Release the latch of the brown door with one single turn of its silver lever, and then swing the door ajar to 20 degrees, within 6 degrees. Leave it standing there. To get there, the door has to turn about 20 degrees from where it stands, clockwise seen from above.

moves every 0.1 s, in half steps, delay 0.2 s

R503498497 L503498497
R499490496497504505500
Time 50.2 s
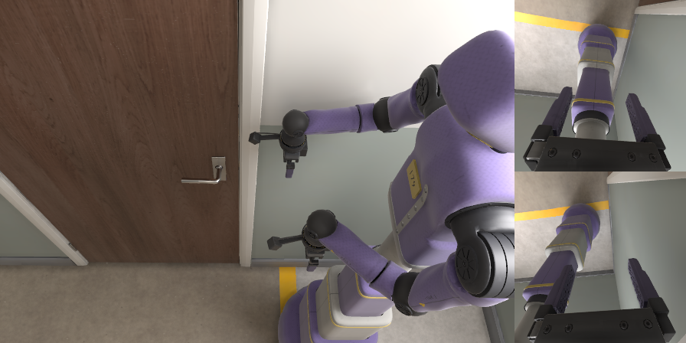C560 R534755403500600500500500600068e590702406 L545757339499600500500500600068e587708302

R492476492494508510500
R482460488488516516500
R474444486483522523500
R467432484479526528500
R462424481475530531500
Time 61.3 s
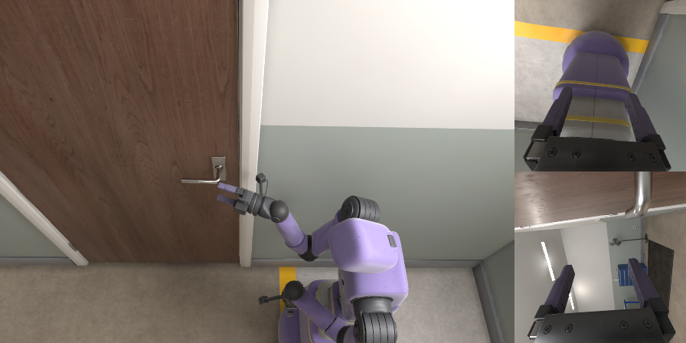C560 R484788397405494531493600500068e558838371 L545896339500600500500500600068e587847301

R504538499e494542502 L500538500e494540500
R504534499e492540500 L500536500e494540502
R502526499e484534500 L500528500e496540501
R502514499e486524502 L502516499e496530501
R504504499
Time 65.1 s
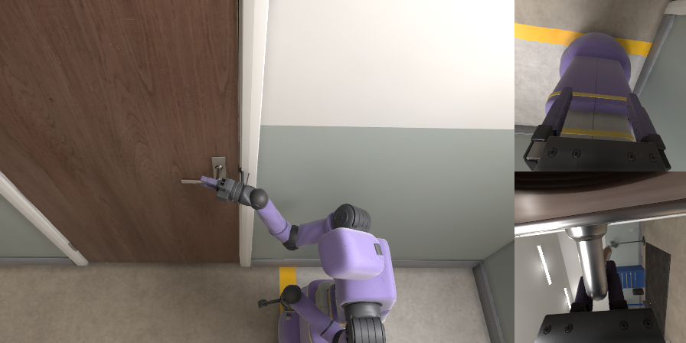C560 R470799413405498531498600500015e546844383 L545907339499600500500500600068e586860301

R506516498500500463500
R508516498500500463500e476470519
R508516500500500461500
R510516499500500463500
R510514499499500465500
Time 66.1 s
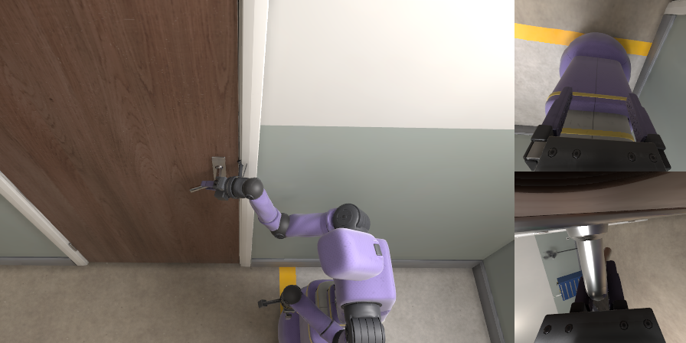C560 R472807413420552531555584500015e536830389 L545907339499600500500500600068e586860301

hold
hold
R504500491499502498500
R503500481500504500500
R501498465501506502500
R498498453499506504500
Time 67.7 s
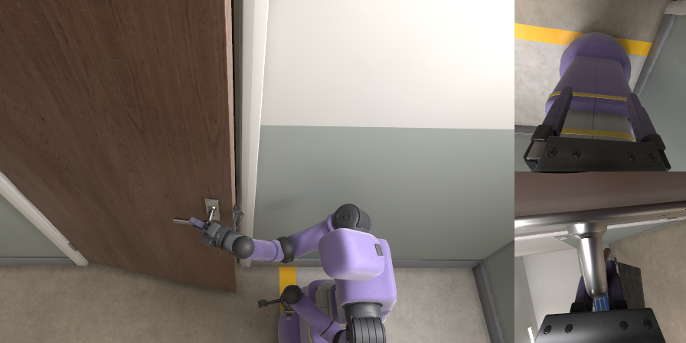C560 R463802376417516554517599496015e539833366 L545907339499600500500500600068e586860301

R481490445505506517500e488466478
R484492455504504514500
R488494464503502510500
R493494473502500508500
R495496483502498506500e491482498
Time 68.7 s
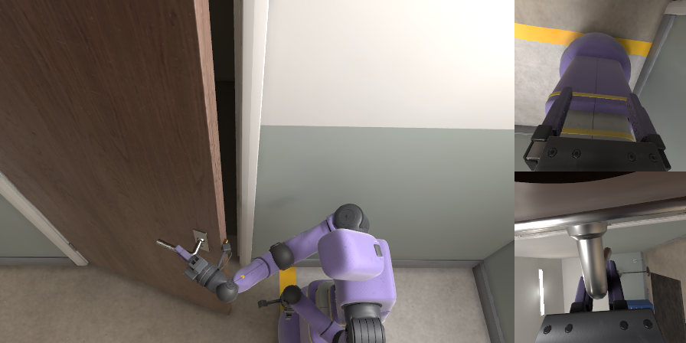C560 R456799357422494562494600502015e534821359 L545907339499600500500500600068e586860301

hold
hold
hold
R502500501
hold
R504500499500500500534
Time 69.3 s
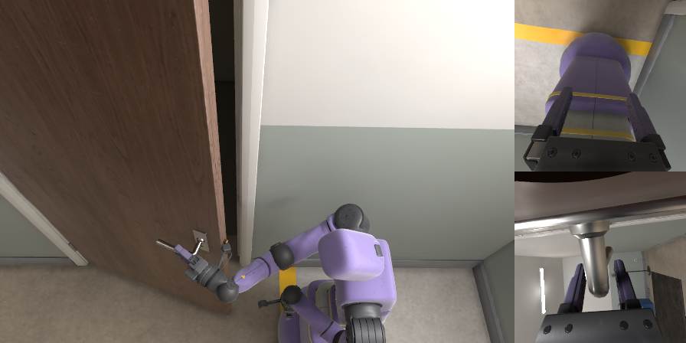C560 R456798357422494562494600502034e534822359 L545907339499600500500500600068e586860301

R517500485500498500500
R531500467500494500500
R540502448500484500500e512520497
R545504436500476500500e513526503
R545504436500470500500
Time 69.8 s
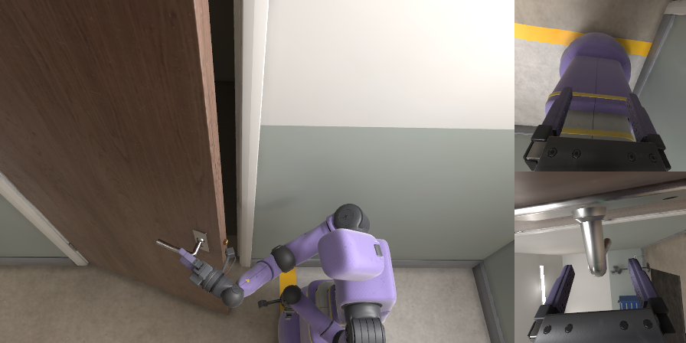C560 R461799349418494556494600502068e537825358 L545907339499600500500500600068e586860301

R541504444500470500500
R529502459501478502500
R516500475500486500500
R510498489500492500500
hold
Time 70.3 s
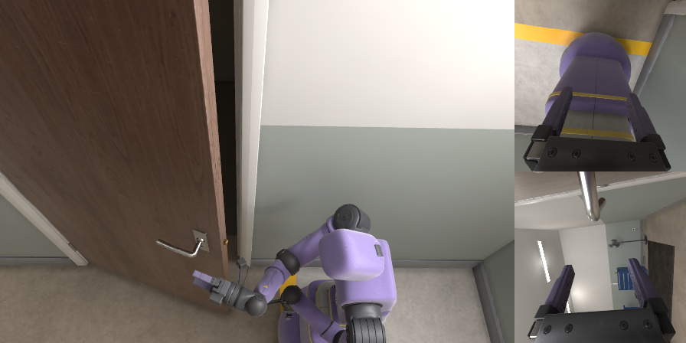C560 R470800336407493537493600501068e541832358 L545907339499600500500500600068e586860301

hold
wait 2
R501500504
R502500506
hold
hold
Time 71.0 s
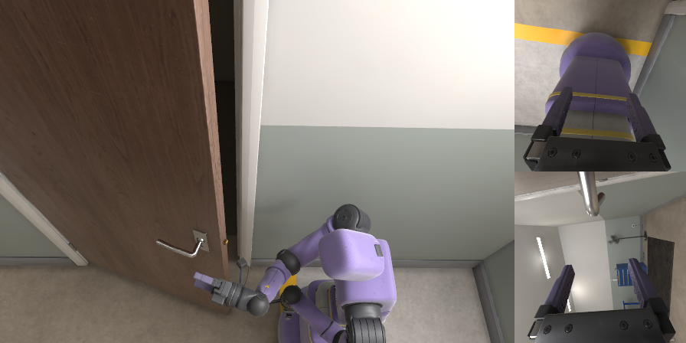C560 R470800336407493535493600501068e541832358 L545907339499600500500500600068e586860301

hold
hold
hold
hold
hold
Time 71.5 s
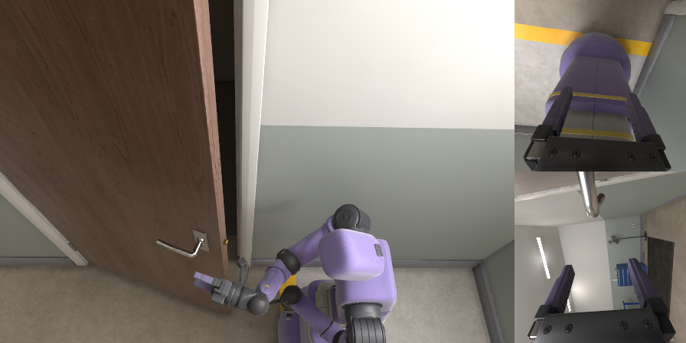C560 R470800336407493535493600501068e541833358 L545907339499600500500500600068e586860301

hold
hold
hold
hold
hold
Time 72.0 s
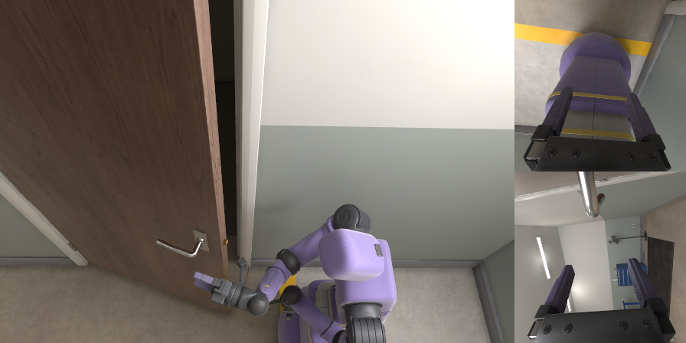C560 R470800336407493535493600501068e541833358 L545907339499600500500500600068e586860301

done
